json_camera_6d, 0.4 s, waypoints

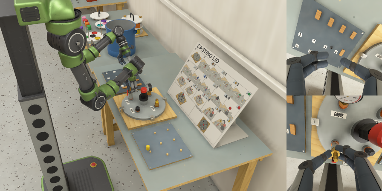R -81 -35 1796, 0 80 60, 60 48 -64, 8, tips 0 -13 144, 12 11 146, -12 14 146. L -123 -207 1961, 0 80 60, 69 44 -58, 26, tips 0 22 129, 12 -21 131, -12 -21 131. Base. Camera 1987, 1 -80 -60
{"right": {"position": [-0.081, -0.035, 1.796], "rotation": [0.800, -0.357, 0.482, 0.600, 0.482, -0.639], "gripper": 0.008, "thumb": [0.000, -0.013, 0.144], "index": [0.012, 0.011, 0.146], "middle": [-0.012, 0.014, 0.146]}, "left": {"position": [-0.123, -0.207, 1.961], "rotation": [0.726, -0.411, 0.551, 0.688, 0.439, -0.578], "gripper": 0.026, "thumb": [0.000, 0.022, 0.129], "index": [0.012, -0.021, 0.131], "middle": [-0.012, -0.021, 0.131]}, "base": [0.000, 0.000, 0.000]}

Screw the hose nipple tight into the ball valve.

{"right": {"position": [-0.081, -0.036, 1.794], "rotation": [0.807, -0.351, 0.475, 0.591, 0.485, -0.644], "gripper": 0.005, "thumb": [0.000, -0.014, 0.144], "index": [0.012, 0.011, 0.146], "middle": [-0.012, 0.014, 0.146]}, "left": {"position": [-0.123, -0.207, 1.961], "rotation": [0.726, -0.412, 0.551, 0.688, 0.440, -0.577], "gripper": 0.026, "thumb": [0.000, 0.022, 0.129], "index": [0.012, -0.020, 0.131], "middle": [-0.012, -0.021, 0.131]}, "base": [0.000, 0.000, 0.000]}
